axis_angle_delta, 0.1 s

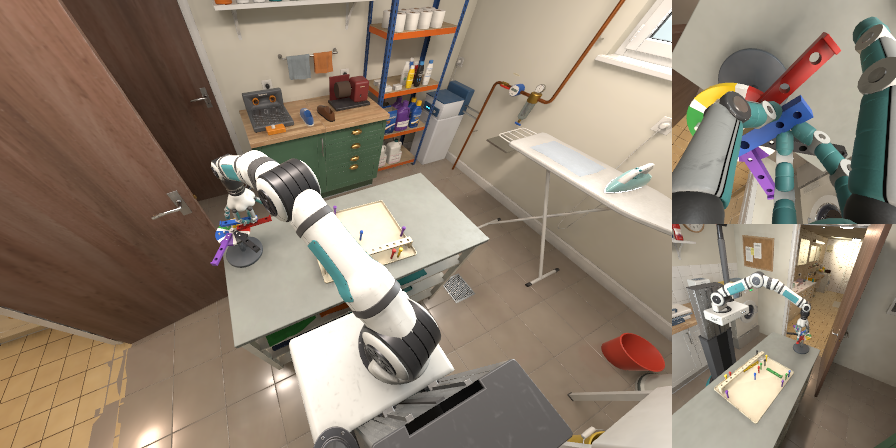R 703 252 230, 0 0 -100, -99 17 0, 16, tips 0 -17 145, 89 -29 145, 9 13 145, -9 13 146, -88 -29 145. Base. Camera 14 159 932, 58 -25 -78, -39 -92 0

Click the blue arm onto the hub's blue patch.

position: 0.0 1.4 0.0; rotation: 0.02 -0.01 1.00 8.4; gripper: 0.1; thumb: 0.0 3.1 -2.3; index: 0.1 0.0 0.0; middle: -1.0 -2.6 -1.9; ring: 1.1 -2.8 -2.1; little: 0.0 0.0 0.0
base: 0.0 0.0 0.0
